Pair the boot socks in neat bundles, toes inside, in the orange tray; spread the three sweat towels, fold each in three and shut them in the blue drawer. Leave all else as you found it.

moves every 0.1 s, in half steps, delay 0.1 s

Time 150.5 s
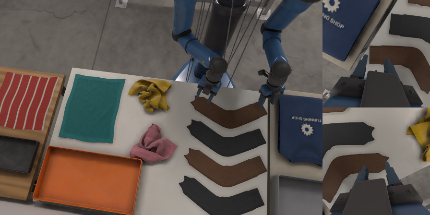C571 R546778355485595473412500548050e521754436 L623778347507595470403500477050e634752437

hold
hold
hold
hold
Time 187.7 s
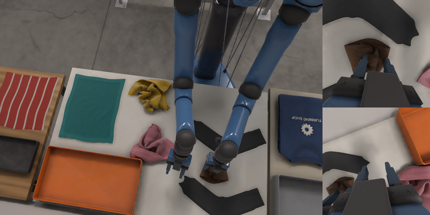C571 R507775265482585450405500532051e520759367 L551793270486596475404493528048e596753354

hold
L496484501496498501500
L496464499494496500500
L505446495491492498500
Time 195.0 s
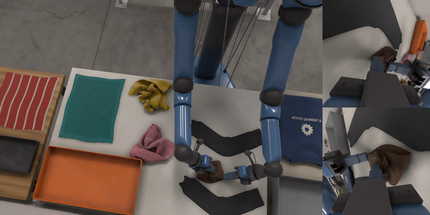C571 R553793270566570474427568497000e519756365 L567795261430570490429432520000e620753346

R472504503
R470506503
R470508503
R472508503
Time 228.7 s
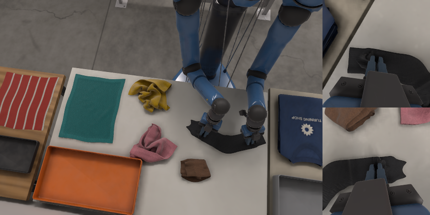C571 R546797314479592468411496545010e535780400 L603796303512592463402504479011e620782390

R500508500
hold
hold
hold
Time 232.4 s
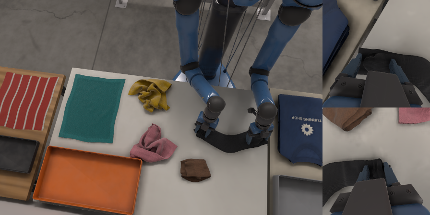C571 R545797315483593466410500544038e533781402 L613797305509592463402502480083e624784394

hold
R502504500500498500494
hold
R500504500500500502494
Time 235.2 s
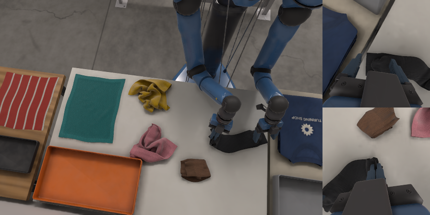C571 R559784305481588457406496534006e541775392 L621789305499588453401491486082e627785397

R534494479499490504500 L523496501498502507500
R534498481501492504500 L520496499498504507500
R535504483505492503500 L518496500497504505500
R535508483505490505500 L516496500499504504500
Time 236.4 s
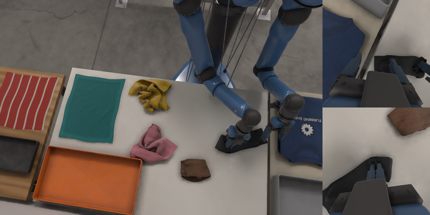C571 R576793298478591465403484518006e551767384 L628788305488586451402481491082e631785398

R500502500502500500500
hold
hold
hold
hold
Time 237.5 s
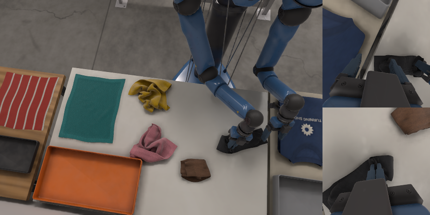C571 R581794297478591464403484519027e553766383 L628788305488586451402481491082e631785398

R524498498498498500528
R524496498498500500500
R526494498
R525492500496500501500
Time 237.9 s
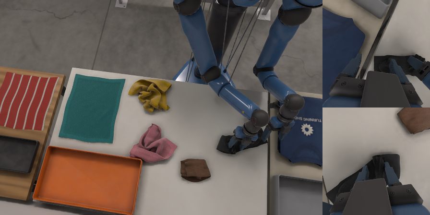C571 R586793297478590463403484519048e557763382 L628788305488586451402481491082e631785398

R518486500
R512478499496500499500
R506472499494500500500
R502474500
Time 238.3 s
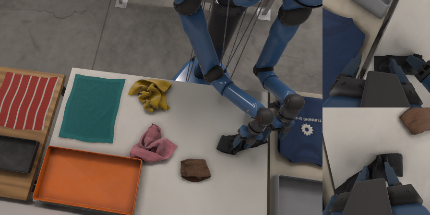C571 R589789296477589460403484519048e559763382 L628788305488586451402481491082e631785398

R500484500498500500500
hold
hold
hold
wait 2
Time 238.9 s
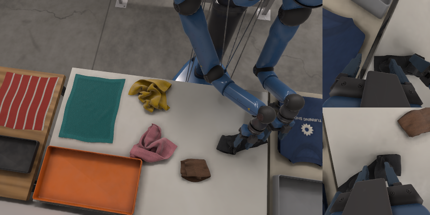C571 R589787296477588459403484519048e559762382 L628788305488586451402481491082e631785398

hold
R485488499499498496500 L500500500500500500472
R468474498497496495500
R450466496496496491500
R435464494495494489500 L496498501
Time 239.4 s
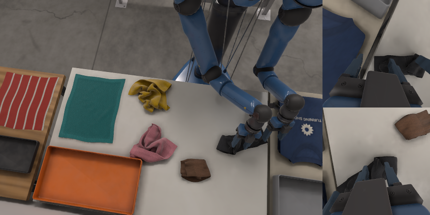C571 R582782296482588457402489518048e554765382 L628788305488586451402481491061e631785398

R427472487498494490500 L492500502501496496500
R424486484500494492500 L490500502502494493500
R422494478502496493500 L486502501504492493500
R421496474503496495500 L482502500506490492500
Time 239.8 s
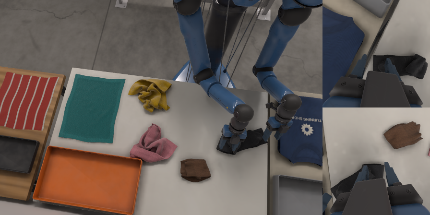C571 R563778291491589456401496513048e545767381 L625788305495588452402486485054e630785397

R423496472503496497500 L477504499506490492500
R423496472503496497500 L475504500506490492500
R423496472503496497500 L476504502504490493500
R424498469505496495500 L478506503504490493500
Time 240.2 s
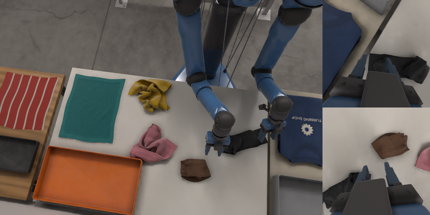C571 R546777285495591458400499509048e536766377 L620789306504590456403493477054e627784395

R424498469505496497500 L480506503507492494500
R423500472506498499500 L482506500507492494500
R423502472506498499500 L485510499507492496500
R425504473508498500500 L488512501507494496500
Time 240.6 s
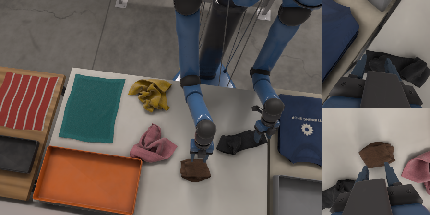C571 R529778278497593463400500507048e527762371 L616791306510592462404498471054e625783392

R441504480 L490510502505496497500
R461502485504500499500 L494508501504498499500
R482500492502500500500 L496502501502498500500
hold
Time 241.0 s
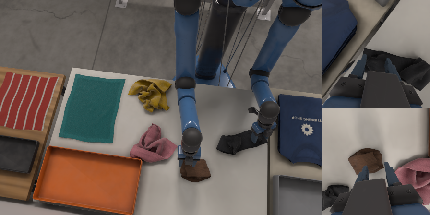C571 R521778275498594466400500507048e523759367 L615793306512593464405500469054e624783391

L500500502
hold
hold
hold
L500504500
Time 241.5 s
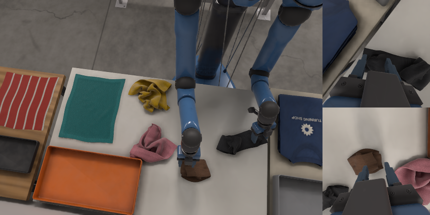C571 R521778275498594466400500507048e523759367 L615793306512593464405500469054e624783391

L502510501
L503516503
L503520503
L502516501
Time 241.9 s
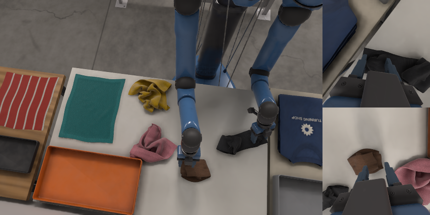C571 R521778275498594466400500507048e523759367 L615796306512593464405500469054e624784394

L502510501
L502506501500500500497
L502504501500500500509
R500500500
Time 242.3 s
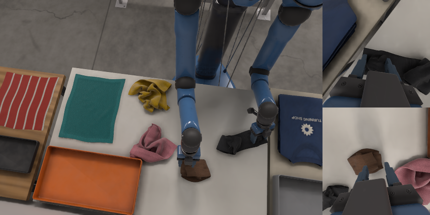C571 R521778275498594465400500507048e523759367 L616797306511592463405499469055e625784395

hold
hold
hold
hold
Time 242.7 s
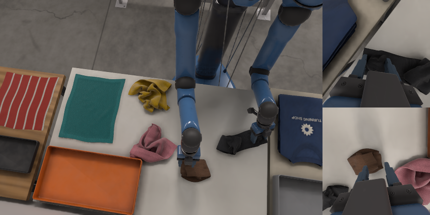C571 R521778275498594466400500507048e523759367 L616797306511592463405499469054e625784395

hold
L496504499502500500494
L493504498
L491504496
L489504497
L489504497500500498494
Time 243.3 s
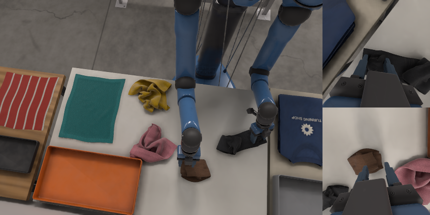C571 R521778275498594465400500507048e523759367 L614797306511593464405499469047e624784394

L491504496
L491504498502500500494
L489504497
L491504496500500500494
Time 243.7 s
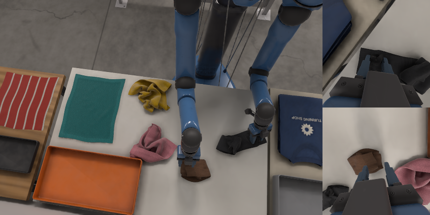C571 R521778275498594465400500507048e523759367 L612797305511593464405500469035e623783393

L491504496
L494504500502500500494
hold
L500504500500500500494
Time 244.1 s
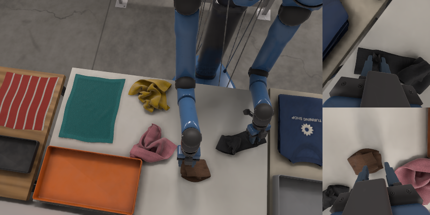C571 R521778275498594465400500507048e523759367 L610797305511593464405499469023e623783392

R500500500
L502504500500500498494
hold
L502504500502500500496
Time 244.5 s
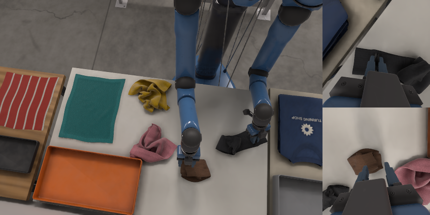C571 R521778275498594465400500507048e523759367 L610797305511592463405499469012e623783392

hold
L502504500500500500497
hold
hold
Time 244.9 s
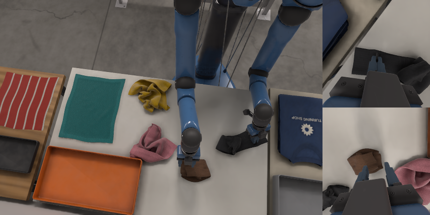C571 R521778275498594466400500507048e523759367 L610797305511592464405499469005e623783392

hold
hold
L498494500500502498500
L496482499497504497500
L490468494491506498500
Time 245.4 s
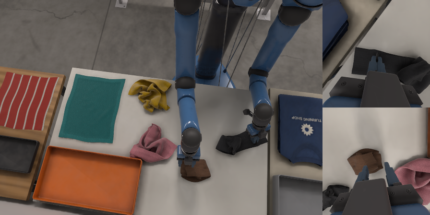C571 R521778275498594466400500507048e523759367 L610796305512592463404500471005e622783392

L484460492489508497500
L476460494492510494500
L469464493496510491500
L467470492498510490500
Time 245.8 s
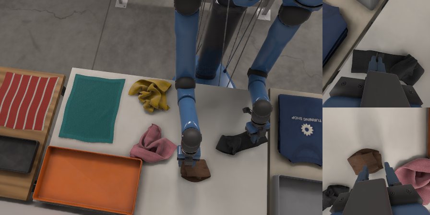C571 R521778275497594466400500507048e523759367 L606788303512589456403502476005e620782389

L465476492498510490500
L461482491498512490500
L457488492498512490500
L457496492500512490500
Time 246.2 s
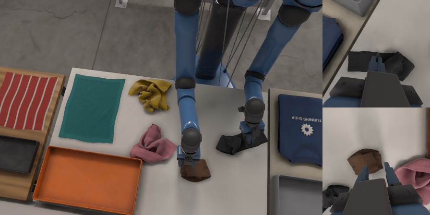C571 R521778275497594466400500507048e523759367 L597783301516587454402509484005e615780385

L457504494501514487500
L459510494503516487500
L459512494503516489500
L460518496506516490500
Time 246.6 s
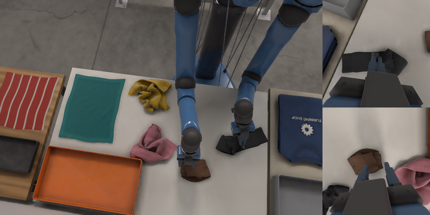C571 R521778275497594466400500507048e523759367 L588784299519586453402519495005e610778384

L464522497506514490500
L473520499504512493500
L484514500503508497500
L492508500
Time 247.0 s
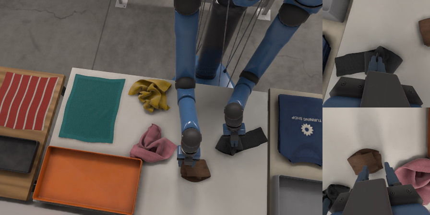C571 R521778275498594466400500507048e523759367 L580789299520587455403525506005e607778383

L498502500500502500500
hold
hold
hold
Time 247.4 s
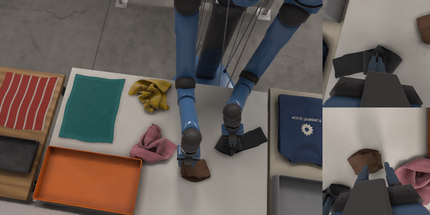C571 R521778275498594466400500507048e523759367 L580789299519587455403525506005e607778383

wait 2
L490498502503506512521
L480498503504512524500
L478492503502512526500
L478486503501512522500
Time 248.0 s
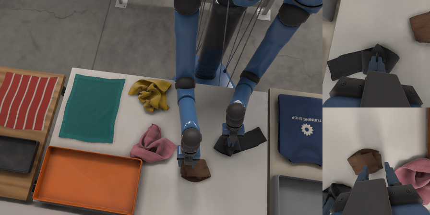C571 R521778275498594466400500507048e523759367 L577789299504589456401511513005e610778383

L484478504500510516500
L494474501497506513500
L502474500496504509500
L506476499498502507500
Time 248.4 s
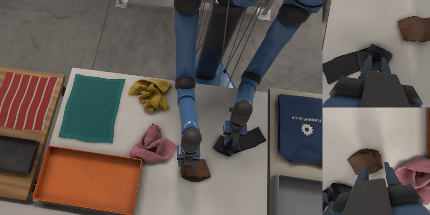C571 R521778275498594466400500507048e523759367 L575784300493589454402501519026e611778383

L506484499
hold
hold
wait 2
L510500500501504506474
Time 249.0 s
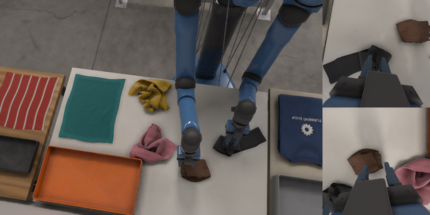C571 R521778275498594466400500507048e523759367 L576782299491588454402500519026e611778382

L520500499503508512500
L530500497504512517500
L534502496506514523500
L534504498508516525500
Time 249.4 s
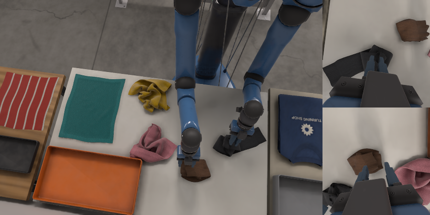C571 R521778275498594466400500507048e523759367 L581782299479588457404489525000e617779383

L533506498510516524500
L529514499513514526500
L523522501512512524500
L515532501508508517500
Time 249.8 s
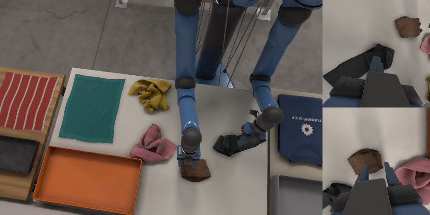C571 R521778275498594466400500507048e523759367 L587784298457585468411468534000e624780382

L506538500504504509500
L500532500
L500522500500500502500
L500512500
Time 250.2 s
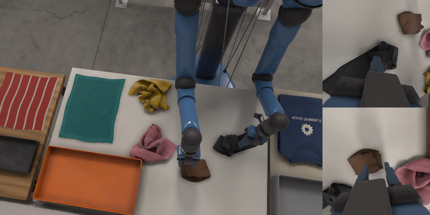C571 R521778275498594466400500507048e523759367 L589792298451583472415461536000e626781385

L500504500
hold
hold
hold
L500502502
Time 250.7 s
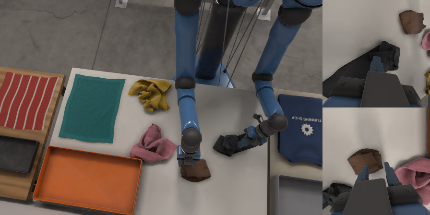C571 R521778275498594466400500507048e523759367 L589793298451582472415461536000e626781385

L500504500
L500504500
hold
hold
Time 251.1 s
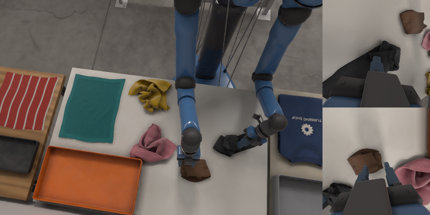C571 R521778275498594466400500507048e523759367 L589794298451582472415461536000e626781385

hold
hold
L500502500
L500504500
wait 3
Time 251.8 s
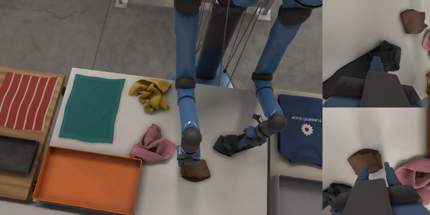C571 R521778275498594466400500507048e523759367 L589794298451582472415461536000e626781386

L500502500
L500506500
hold
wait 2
L500502500
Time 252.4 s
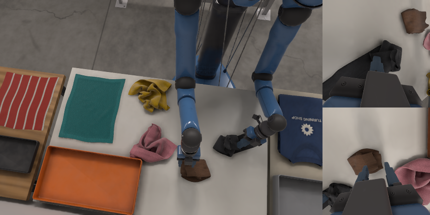C571 R521778275498594466400500507048e523759367 L589795298451583472415461536000e626782386

L500504500
hold
hold
hold
L500504500
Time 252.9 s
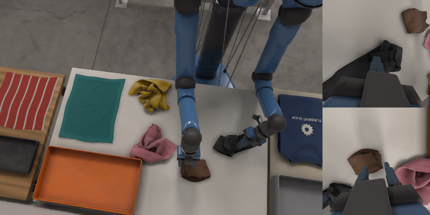C571 R521778275498594466400500507048e523759367 L589796298451582472415461536000e626782386

L500506500
hold
hold
hold
L500492500
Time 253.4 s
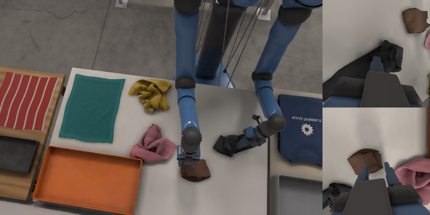C571 R521778275498594466400500507048e523759367 L589796298451582472415461536000e626782386

L498484500
L492478500
L488480501
L486496503
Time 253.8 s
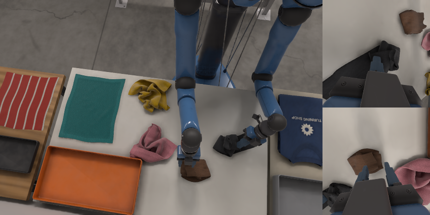C571 R521778275498594466400500507048e523759367 L587792298451583472415461536000e625781385

L486514503
L492518502
L498516500
hold
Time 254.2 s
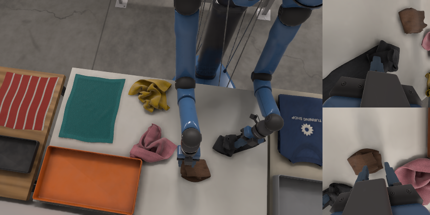C571 R521778275498594466400500507048e523759367 L586796299451582472415461536000e625782386

hold
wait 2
L500504500
L500506500
hold
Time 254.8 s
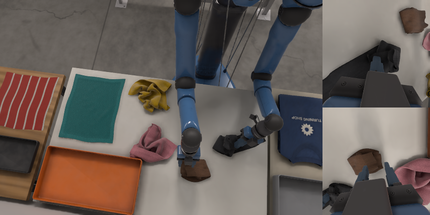C571 R521778275498594465400500507048e523759367 L586796299451582472415461536000e625782386

hold
hold
L498504500500500500522
L491500504
L483496506502502500500
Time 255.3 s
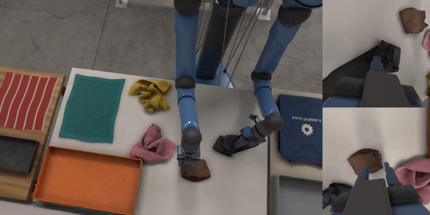C571 R521778275497594466400500507048e523759367 L584796299450582472415461536000e625782387

L487498505
L494500501500500500500
hold
L502498501
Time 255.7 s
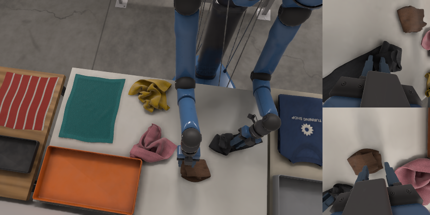C571 R521778275498594466400500507048e523759367 L583796300450582473415461536022e624782387

hold
L500500500
hold
hold
L494498501498496492528
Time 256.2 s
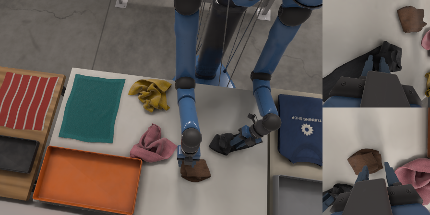C571 R521778275498594466400500507048e523759367 L583796300451583472415462535022e625782387

L486498503496492483500
L483498504495492481500
L484498504496492483500
L492498502497494488500
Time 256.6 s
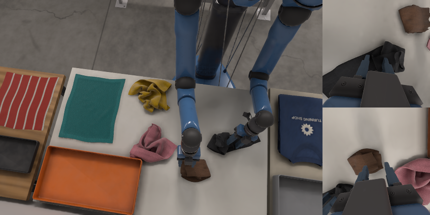C571 R521778275498594466400500507048e523759367 L580795300464587467409474531050e621782387

L498500500
hold
hold
hold
